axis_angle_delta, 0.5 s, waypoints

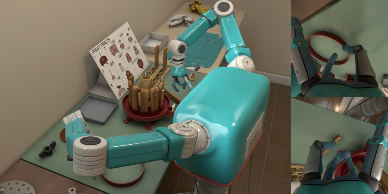R 318 -214 886, -19 7 -98, 35 94 0, 27, tips 0 -22 123, 98 0 107, 0 18 124, 18 0 90. L 368 352 833, -29 -18 -94, 79 52 -34, 20, tips 0 17 123, 96 0 108, 0 -16 123, -93 0 111. Base. Camera -257 950 1760, 45 -67 -59, -83 -56 0

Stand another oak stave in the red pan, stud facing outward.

right position: -0.1 0.0 -8.4; rotation: -0.08 0.19 0.98 0.4; gripper: 2.7; thumb: 0.0 0.0 0.0; index: 0.0 0.0 0.0; middle: 0.0 0.0 0.0; ring: 0.0 0.0 -0.3
left position: 0.0 0.0 0.0; gripper: 2.0; thumb: 0.0 0.0 0.0; index: 0.0 0.0 0.0; middle: 0.0 0.0 0.0; ring: -0.4 0.0 -0.3
base: 0.0 0.0 0.0
